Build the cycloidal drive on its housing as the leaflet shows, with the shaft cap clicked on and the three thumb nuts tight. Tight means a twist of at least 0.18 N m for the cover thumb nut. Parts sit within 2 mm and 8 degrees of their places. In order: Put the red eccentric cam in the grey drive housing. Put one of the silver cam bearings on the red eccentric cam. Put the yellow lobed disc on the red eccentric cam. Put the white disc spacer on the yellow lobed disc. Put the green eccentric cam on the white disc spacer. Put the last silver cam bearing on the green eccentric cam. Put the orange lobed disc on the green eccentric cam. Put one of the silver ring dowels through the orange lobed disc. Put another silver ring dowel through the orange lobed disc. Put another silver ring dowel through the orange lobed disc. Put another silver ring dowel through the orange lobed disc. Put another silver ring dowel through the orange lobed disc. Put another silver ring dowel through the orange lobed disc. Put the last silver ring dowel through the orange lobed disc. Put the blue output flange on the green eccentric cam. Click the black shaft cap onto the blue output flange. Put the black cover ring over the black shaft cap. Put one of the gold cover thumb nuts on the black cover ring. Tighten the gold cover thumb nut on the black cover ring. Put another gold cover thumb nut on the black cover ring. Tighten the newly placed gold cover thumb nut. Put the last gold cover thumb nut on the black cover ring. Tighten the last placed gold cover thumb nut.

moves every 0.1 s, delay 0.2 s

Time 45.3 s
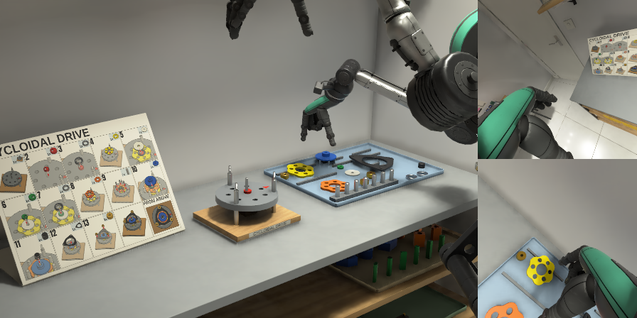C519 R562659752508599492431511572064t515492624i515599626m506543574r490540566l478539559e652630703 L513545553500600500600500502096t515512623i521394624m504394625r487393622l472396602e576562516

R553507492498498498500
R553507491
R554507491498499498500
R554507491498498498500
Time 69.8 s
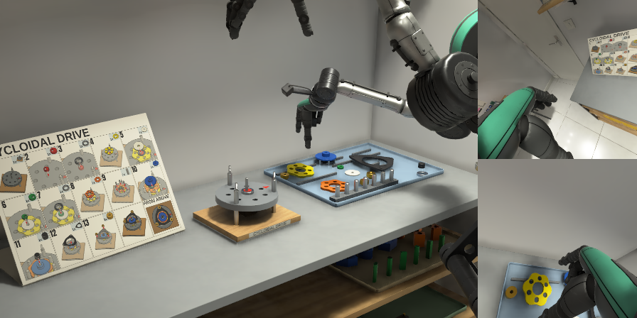C519 R547661754493599510488489599065t515492624i515600626m506544574r490540566l478539559e637628706 L513545552500600500600500502096t515512623i521394624m504394625r487393622l472396602e576562516

R501534513500508502500
R499526508501504501500
R499517503
hold
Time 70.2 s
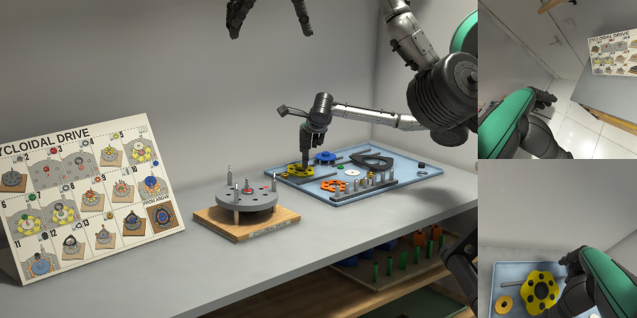C519 R548676760492599511501489599065t515492624i515600626m506544574r490540566l478539559e633631703 L513545552500600500600500502096t515512623i521394624m504394625r487393622l472396602e576562516

R500501500500500500500
hold
hold
hold
R499500499
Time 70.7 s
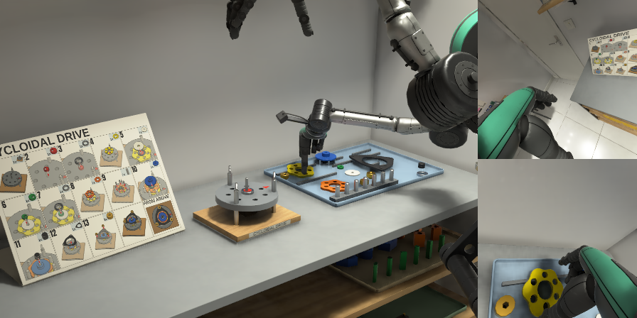C519 R548678760492599511501489599065t515492624i515600626m506544574r490540566l478539559e633631702 L513545552500600500600500502096t515512623i521394624m504394625r487393622l472396602e576562516

R499502499
R499503499
R499504498
R499504498
R499504498
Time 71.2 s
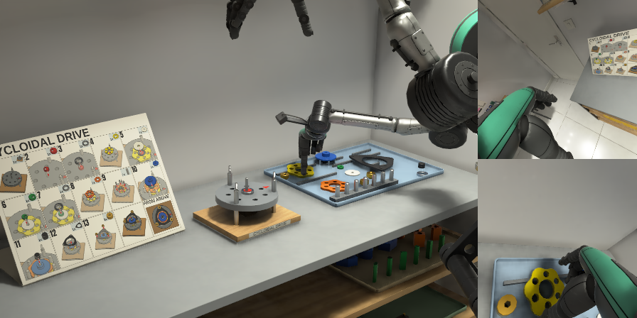C519 R548679760492599511501489599065t515492624i515600626m506544574r490540566l478539559e633632702 L513545552500600500600500502096t515512623i521394624m504394625r487393622l472396602e576562516

R499504499
R499504500
R500503500
R500503500
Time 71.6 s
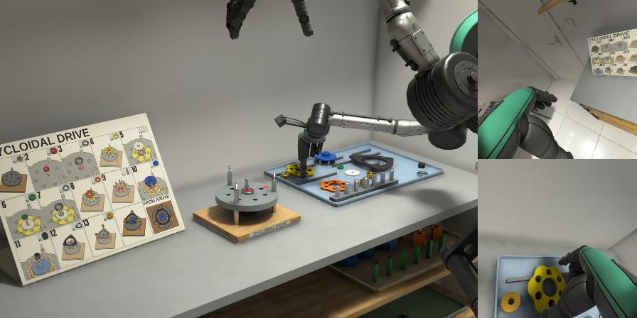C519 R547681759492599511501489599065t515492624i515600626m506544574r490540566l478539559e632632701 L513545552500600500600500502096t515512623i521394624m504394625r487393622l472396602e576562516

R500503500
R500503500
R500502500
R500500500
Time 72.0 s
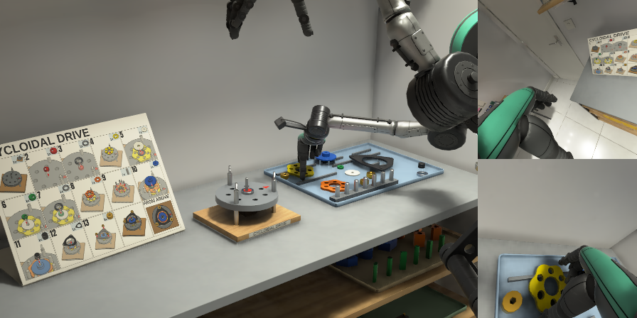C519 R547682759492599511501489599065t515492624i515600626m506544574r490540566l478539559e632632701 L513545552500600500600500502096t515512623i521394624m504394625r487393622l472396602e576562516

hold
hold
Rt500501500
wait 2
Rt500502500
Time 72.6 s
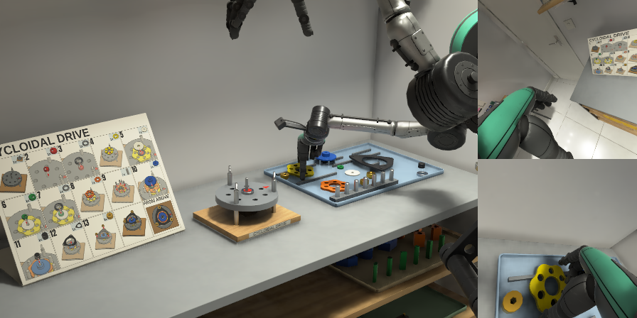C519 R547682759492599511501489599065t515492624i515600626m506544574r490540566l478539559e632632701 L513545552500600500600500502096t515512623i521394624m504394625r487393622l472396602e576562516

Rt500506500i500498500
R500499501
Rt500507501
Rt500506501i500502499
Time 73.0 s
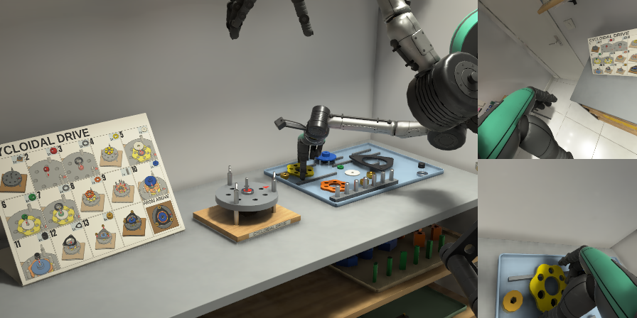C519 R547682759492599511501489599059t515496624i515595627m506544574r490540566l478539559e632632701 L513545552500600500600500502096t515512623i521394624m504394625r487393622l472396602e576562516

Rt500504501i500505499
Rt500507501i500501500m500500497r500500498l501501498
Rr500500497
Rm500500497l501500497
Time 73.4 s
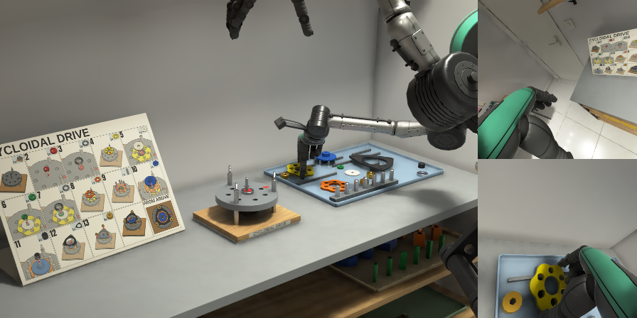C519 R547682759492599511501489599056t515499625i515597626m506544574r490540566l478539559e632632701 L513545552500600500600500502096t515512623i521394624m504394625r487393622l472396602e576562516

Rm500500497r500500497l500500498
Rm500500497r500500497l500500498
Rm500500497l500500498
Rm500500497r500501498l500501498
Rr500501498
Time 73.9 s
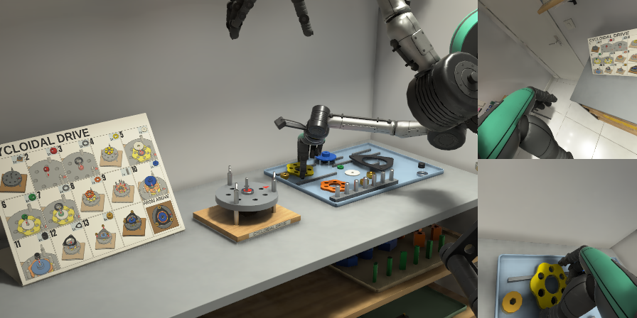C519 R547682759492599511501489599055t515501625i515597626m506544569r490540561l479540556e632632701 L513545552500600500600500502096t515512623i521394624m504394625r487393622l472396602e576562516

hold
Rr500501499
R500495498
R499488495
R496482488500499500500
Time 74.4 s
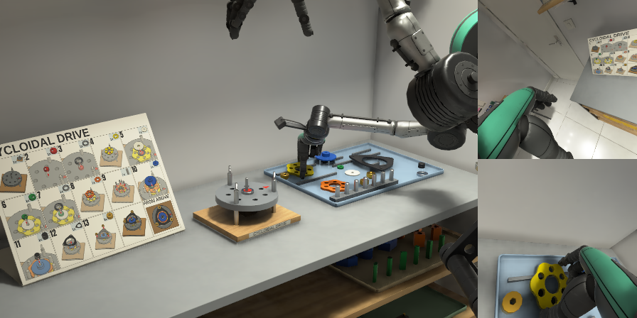C519 R547682759492599511501489599055t515501625i515597626m506544567r490541559l478541554e632632701 L513545552500600500600500502096t515512623i521394624m504394625r487393622l472396602e576562516

R492478481500498500500
R487475472499494499500t500502500
R483473465499491498500t500496499i500506498m500500503r500499502l501499502
R486480472499492498500t500500499i500502499m500499508r500499507l501498506
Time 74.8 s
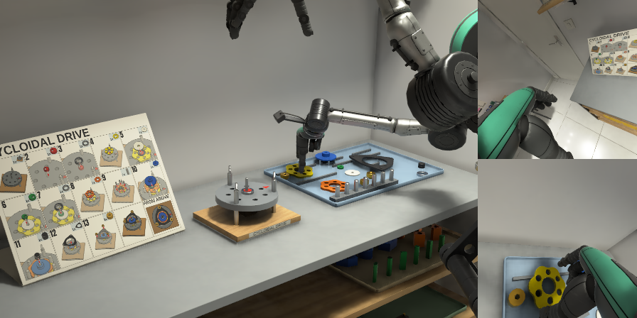C519 R544674753492599511499489599051t515504625i515596627m506544567r490542559l478541554e632632701 L513545552500600500600500502096t515512623i521394624m504394625r487393622l472396602e576562516

R493491487t500501497i500501499
Rt500504496i500501499m500500505
Rt500505493
R500500500t500504493i500504498
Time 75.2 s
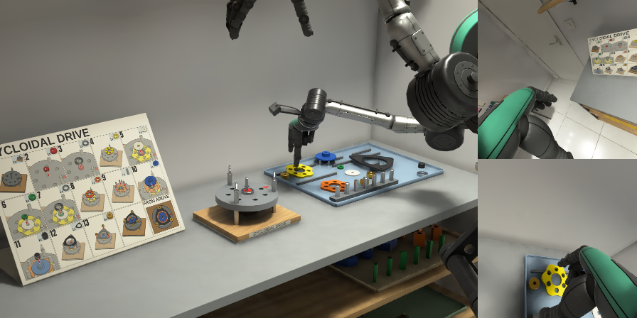C519 R540667744493599509490490599049t515505624i515594627m506543574r490540565l479539559e630632700 L513545552500600500600500502096t515512623i521394624m504394625r487393622l472396602e576562516

Rt500498500i500506498
Rt500487506i500508498
Rt500485507
hold
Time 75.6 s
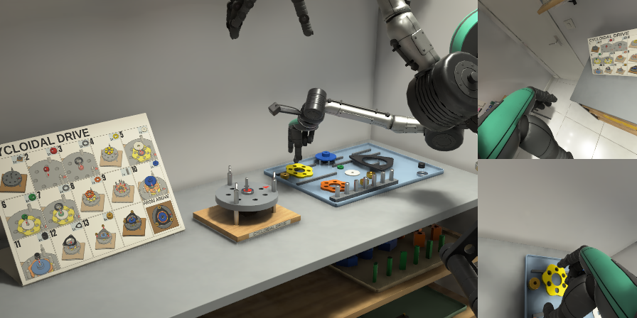C519 R540667744493599509490490599047t515507619i515594627m506543575r490541566l479539560e630632700 L513545552500600500600500502096t515512623i521394624m504394625r487393622l472396602e576562516

hold
Rt500498500
hold
hold
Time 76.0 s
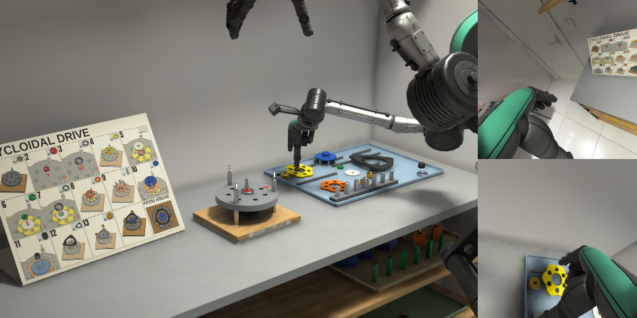C519 R540667744493599509490490599064t515492624i515600626m506543575r490541566l479539560e630632700 L513545552500600500600500502096t515512623i521394624m504394625r487393622l472396602e576562516

R501500501
R503502505
R505506510
R507512516500502500500
R509516520500505500500
R510518522500508500500
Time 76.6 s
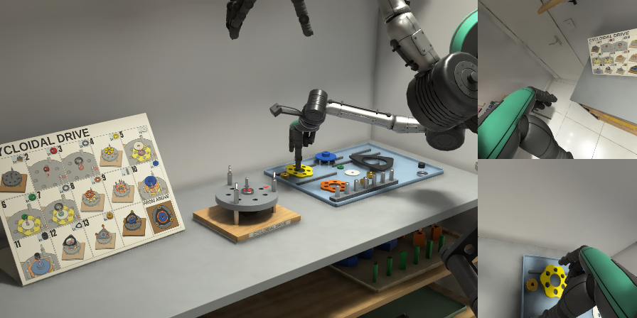C519 R542670748493599509491490599064t515492624i515600626m506543575r490541566l479539560e631632701 L513545552500600500600500502096t515512623i521394624m504394625r487393622l472396602e576562516

R510518522500509500500
R508515518500507500500
R506511512
R503506506501501500500
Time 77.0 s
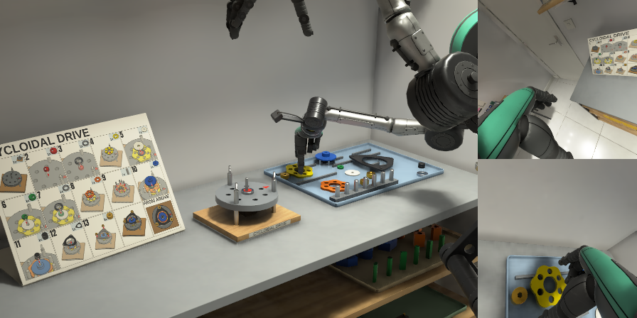C519 R546678757494599509502491600064t515492624i515600626m506543575r490541566l479539560e630632701 L513545552500600500600500502096t515512623i521394624m504394625r487393622l472396602e576562516

hold
hold
hold
hold
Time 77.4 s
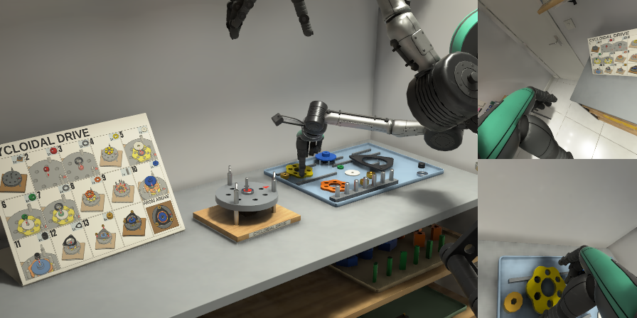C519 R546679758494599510503490599064t515492624i515600626m506543575r490541566l479539560e630632701 L513545552500600500600500502096t515512623i521394624m504394625r487393622l472396602e576562516

hold
R500502500
R500503500
R500503500
R500503500
R500503500
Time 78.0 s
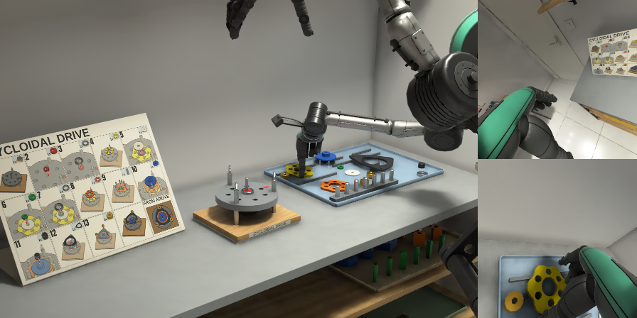C519 R546680758495599510503490599064t515492624i515600626m506543575r490541566l479539560e630632700 L513545552500600500600500502096t515512623i521394624m504394625r487393622l472396602e576562516

R500503500
R500503500
R500503500
R500502500
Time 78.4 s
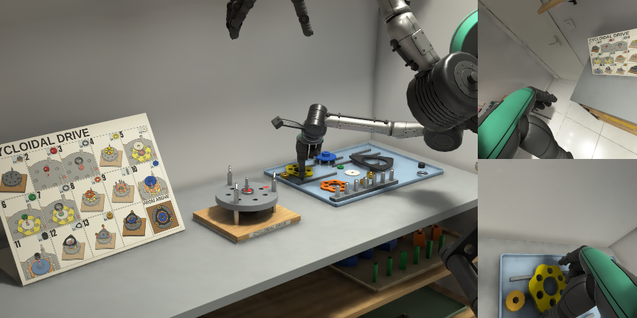C519 R546682758494599510503490599064t515492624i515600626m506543575r490541566l479539560e629633700 L513545552500600500600500502096t515512623i521394624m504394625r487393622l472396602e576562516

R500502500
R500502500
R500500500
hold
hold
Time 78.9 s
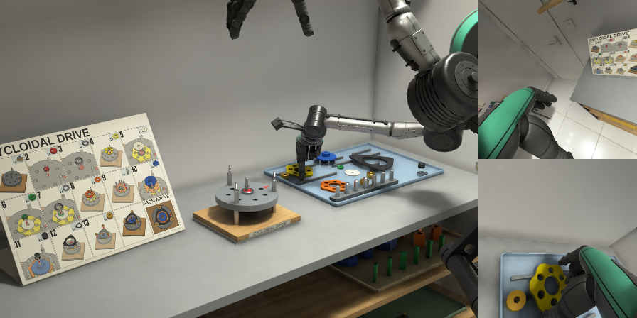C519 R546682758494599510503490599064t515492624i515600626m506543575r490541566l479539560e629633700 L513545552500600500600500502096t515512623i521394624m504394625r487393622l472396602e576562516

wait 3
Rt500502501i500501500
Rt500506500i500498499
Rt500505500i500498500
R500500500501500500500t500504500i500496500
Rt500505500i500495500
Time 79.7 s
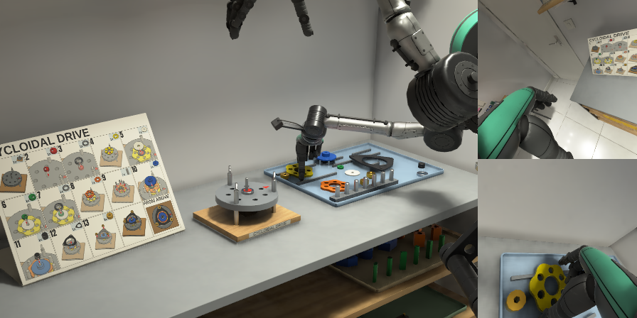C519 R546682758494599510503490599062t515494625i515598626m506543575r490541566l479539560e629633700 L513545552500600500600500502096t515512623i521394624m504394625r487393622l472396602e576562516

R500500500t500506500
Ri500496500
Rt500502500i500498500
Rt500505501i500493501m500500497r500500498l500501498
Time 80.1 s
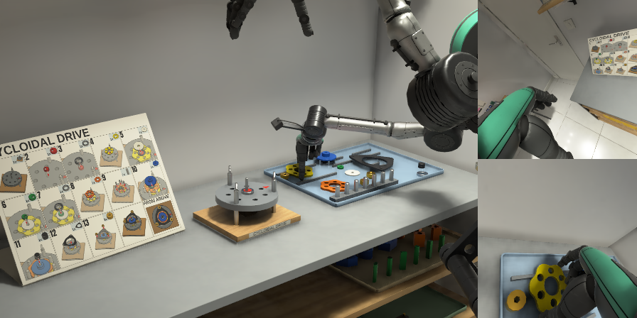C519 R546682758494599511503489599056t515498624i515594625m506543575r490541566l479539560e629633700 L513545552500600500600500502096t515512623i521394624m504394625r487393622l472396602e576562516

Rr500500497l501500497
Rt500508501i500492501m500500497
Rm500500497r500500497l501500497
Rm500500497r500500497
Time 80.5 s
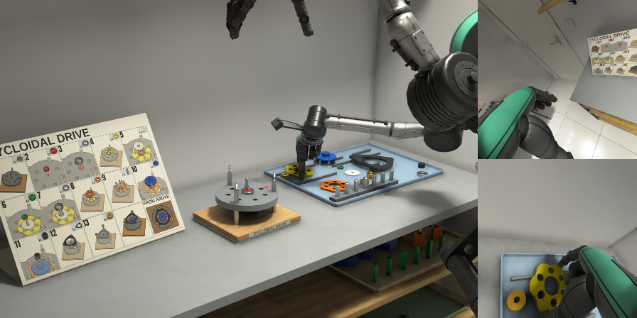C519 R546682758494599511503489599055t515498624i515593626m506544572r490541564l479539558e629633700 L513545552500600500600500502096t515512623i521394624m504394625r487393622l472396602e576562516

Rm500500497
Rm500500497r500501498l500501498
hold
hold
R500499500
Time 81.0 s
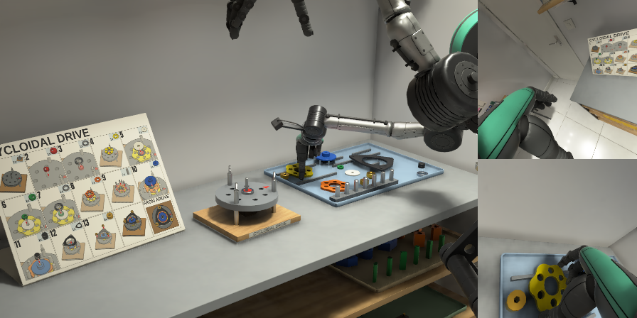C519 R546682758494599511503489599055t515498624i515593626m507544567r490541560l479540554e629633700 L513545552500600500600500502096t515512623i521394624m504394625r487393622l472396602e576562516

R500497500
R500495500
R501493500
R501492500
R500492500
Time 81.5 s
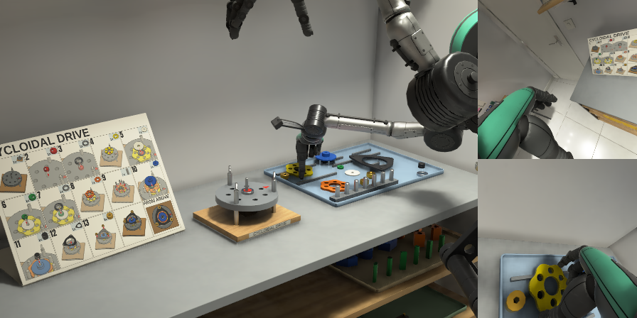C519 R546681758495599511503489599055t515498624i515593626m507544567r490541560l479540554e630633700 L513545552500600500600500502096t515512623i521394624m504394625r487393622l472396602e576562516

R500494500
hold
hold
R500500500
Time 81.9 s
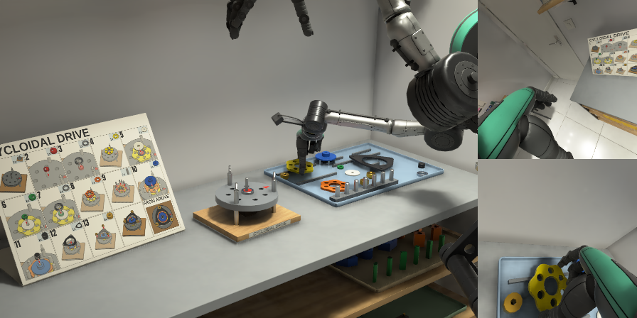C519 R546678758494599511503489599055t515498624i515593626m507544567r490541560l479540554e630632700 L513545552500600500600500502096t515512623i521394624m504394625r487393622l472396602e576562516

R500499500
R499493498
R498486494
R495481486500499500500
R491478478499497499500
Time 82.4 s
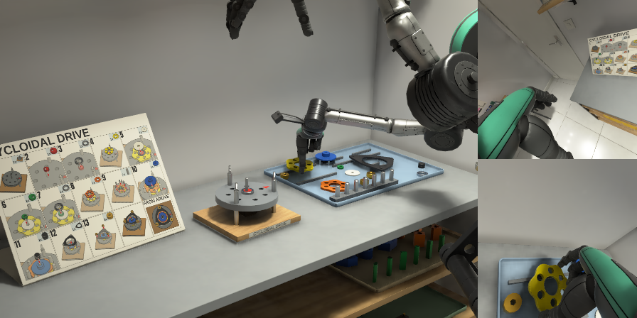C519 R546676757494599511503489599055t515498624i515593626m507544567r490541560l479540554e630632701 L513545553500600500600500502096t515512623i521394624m504394625r487393622l472396602e576562516

R486476470499493499500
R482475465499490498500
R480475461499489497500
R479475459498488498500e487497500
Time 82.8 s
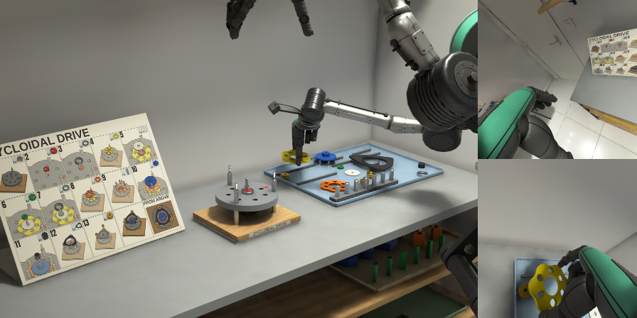C519 R540666745495599510494490599055t515498624i515593626m507544567r490541560l479540554e628633700 L513545552500600500600500502096t515512623i521394624m504394625r487393622l472396602e576562516

R479476458498488498500
R479478458498488498500
R478481457498489498500
R478483456498489498500
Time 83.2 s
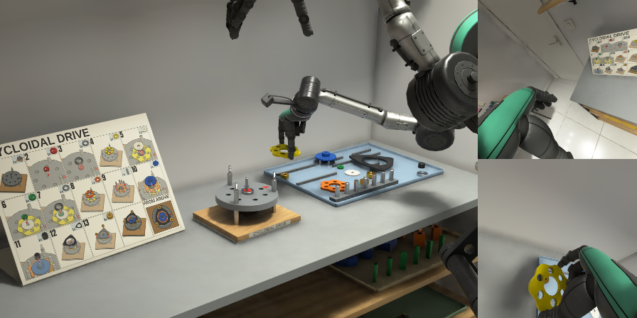C519 R531655727496600507476492597055t515498624i515593626m507544567r490541560l479540554e621632699 L513545552500600500600500502096t515512623i521394624m504394625r487393622l472396602e576562516

R477486455498488498500
R477489455498488499500
R477493454498488499500
R477496454498488499500
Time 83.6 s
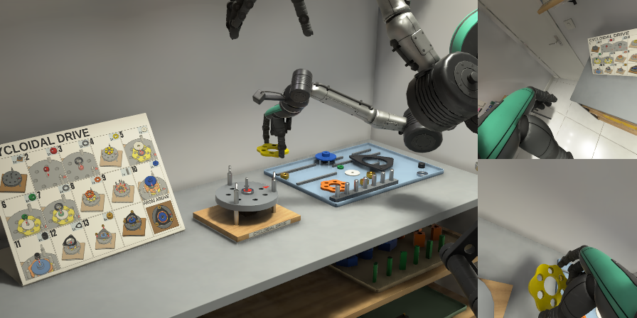C519 R521649708498600504460496592055t515498624i515593626m507544567r490541560l479540554e612631694 L513545552500600500600500502096t515512623i521394624m504394625r487393622l472396602e576562516

R477498455498489499500
R477501457498489499500e481496485
R480504462498490499500
R484507469498492500500
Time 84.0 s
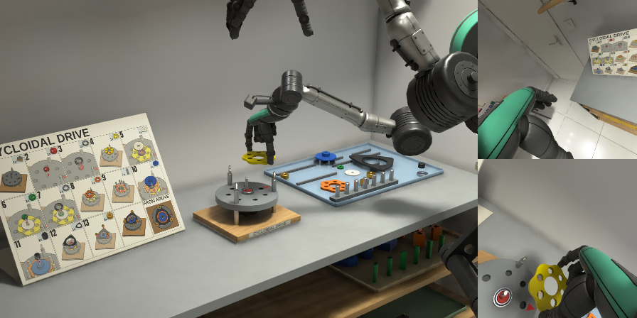C519 R511649689500600502445499584055t515498624i515593626m507544567r490541560l479540554e603630686 L513545552500600500600500502096t515512623i521394624m504394625r487393622l472396602e576562516

R490511480499495500500
R495513489
R498508496
hold
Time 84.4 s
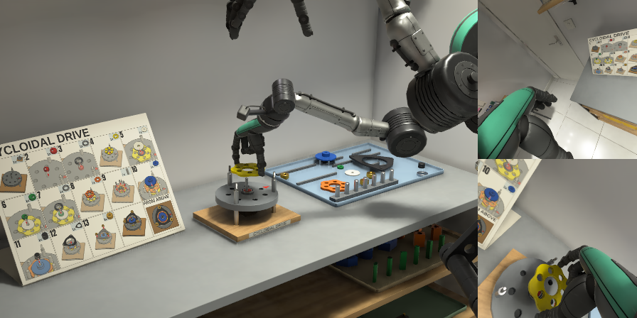C519 R506653679501600500439500579055t515498624i515593626m507544567r490541560l479540554e600630682 L513545552500600500600500502096t515512623i521394624m504394625r487393622l472396602e576562516

hold
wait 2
R501501500
R501502500
R502502500
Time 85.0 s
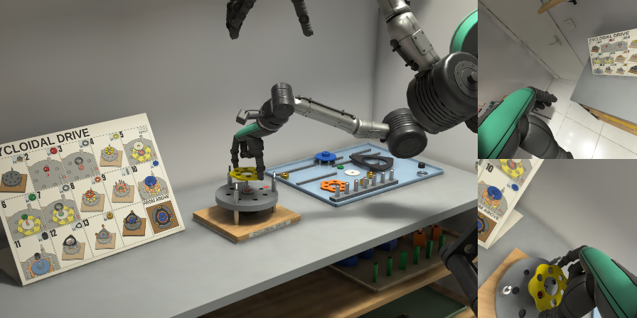C519 R506654679500600500439500579055t515498624i515593626m507544567r490541560l479540554e600631682 L513545552500600500600500502096t515512623i521394624m504394625r487393622l472396602e576562516

R502502500
R501503499
R500504499
R500505500
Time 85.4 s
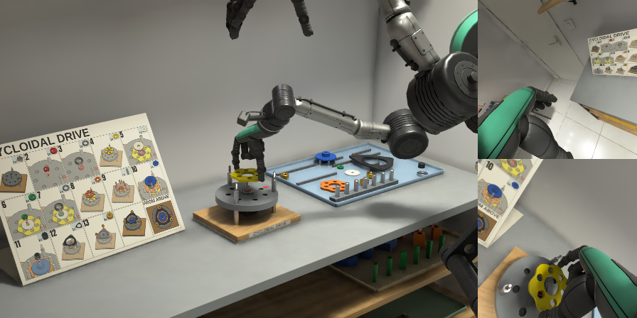C519 R507655679500600500439500579055t515498624i515593626m507544567r490541560l479540554e601631682 L513545552500600500600500502096t515512623i521394624m504394625r487393622l472396602e576562516

R500504500
R500504500
R500505499
R500505499
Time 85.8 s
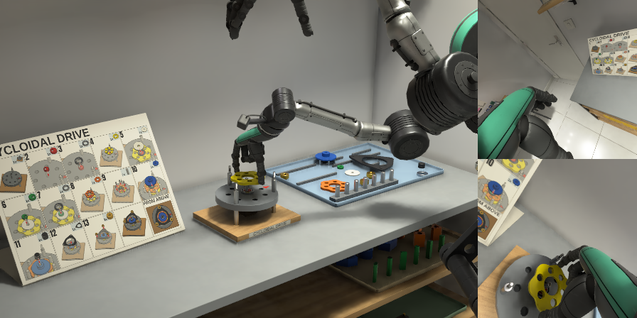C519 R507657679500600500439500579055t515498624i515593626m507544567r490541560l479540554e601631682 L513545552500600500600500502096t515512623i521394624m504394625r487393622l472396602e576562516

R501505500
R501505500
R500505500
R500504499
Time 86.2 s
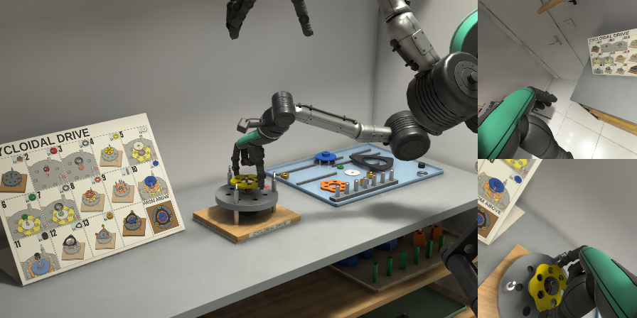C519 R507659679500600500439500579055t515498624i515593626m507544567r490541560l479540554e602632681 L513545552500600500600500502096t515512623i521394624m504394625r487393622l472396602e576562516

R500504499
R500505500
R500505500
R500504500
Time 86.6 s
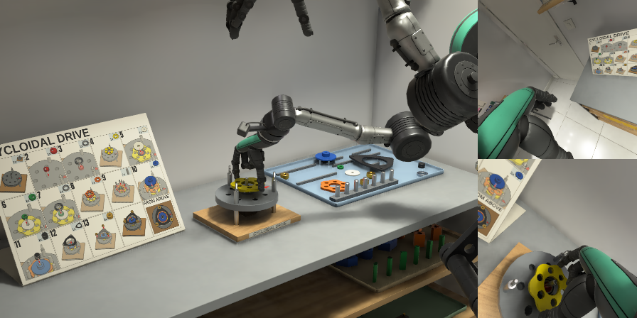C519 R507661678500600500439500579055t515498624i515593626m507544567r490541560l479540554e603632681 L513545552500600500600500502096t515512623i521394624m504394625r487393622l472396602e576562516

R500502501
R500501501
hold
R501501500
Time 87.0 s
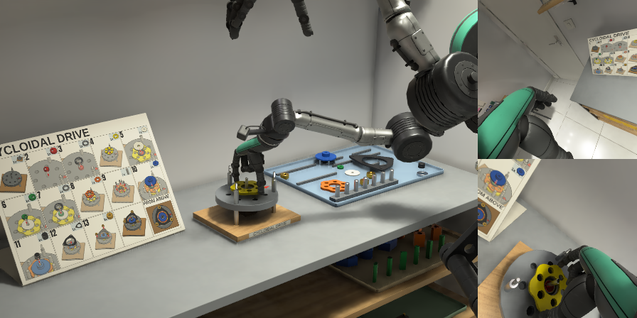C519 R507663679500600500439500579055t515498624i515593626m507544567r490541560l479540554e603633681 L513545552500600500600500502096t515512623i521394624m504394625r487393622l472396602e576562516

hold
hold
R500500501
hold
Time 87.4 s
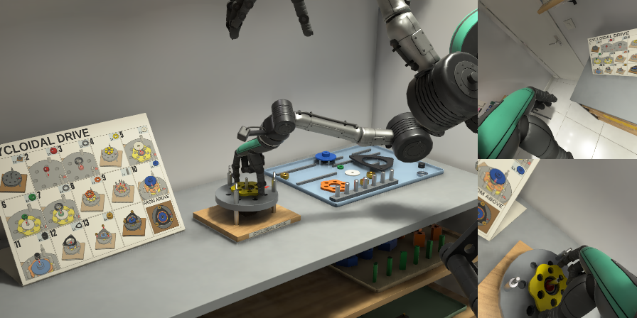C519 R507663679500600500439500579055t515498624i515593626m507544567r490541560l479540554e603633681 L513545552500600500600500502096t515512623i521394624m504394625r487393622l472396602e576562516

R500501501
hold
hold
R500501500
R500502500
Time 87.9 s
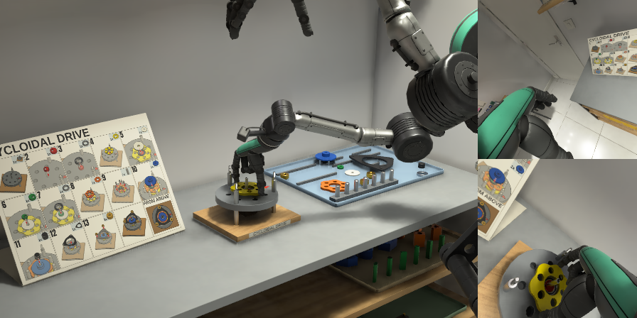C519 R507664679500600500439500579055t515498624i515593626m507544567r490541560l479540554e603633681 L513545552500600500600500502096t515512623i521394624m504394625r487393622l472396602e576562516

R501502499
R500502499
R500502499
hold
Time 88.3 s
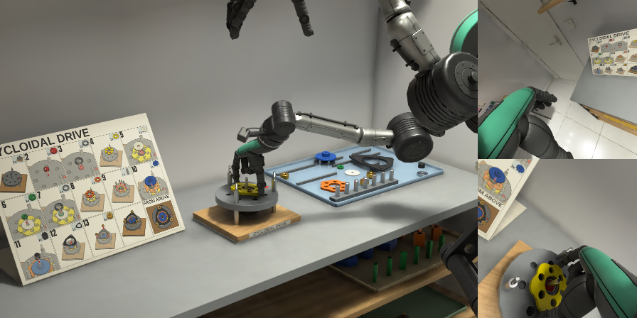C519 R507664679500600500439500579055t515498624i515593626m507544567r490541560l479540554e603633681 L513545552500600500600500502096t515512623i521394624m504394625r487393622l472396602e576562516

hold
hold
hold
hold
